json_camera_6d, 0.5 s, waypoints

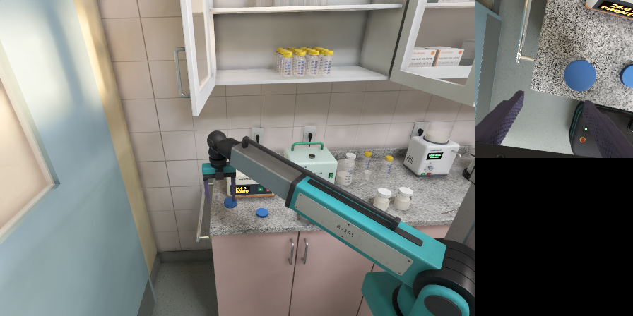R -68 172 1077, 2 88 47, 99 -8 9, 92. Camera 804, -2 -88 -47
{"arm": {"position": [-0.068, 0.172, 1.077], "rotation": [-0.116, -0.464, 0.878, 0.993, -0.077, 0.091], "gripper": 0.092}}

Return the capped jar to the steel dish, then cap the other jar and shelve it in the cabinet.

{"arm": {"position": [-0.037, 0.148, 1.133], "rotation": [-0.328, -0.440, 0.836, 0.944, -0.180, 0.276], "gripper": 0.092}}
